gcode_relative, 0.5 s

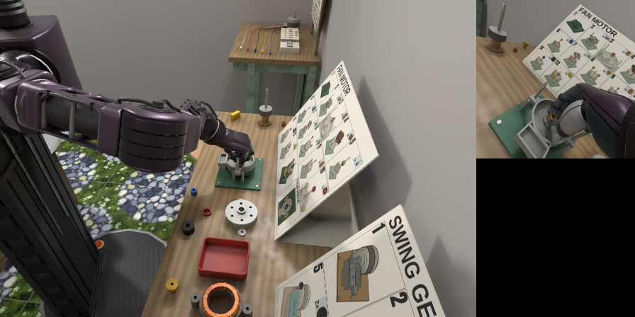R 499 -96 56, 13 10 -99, 99 -6 12, 6, tips 12 29 104, 20 47 105, 5 48 105, -9 36 47, -19 35 43. Base. Camera 364 -726 578, 16 76 -63, 98 -20 0

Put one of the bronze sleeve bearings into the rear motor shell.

G91 G1 X0.7 Y0.3 Z-5.3 A0.0 B0.0 C0.0 S0.0
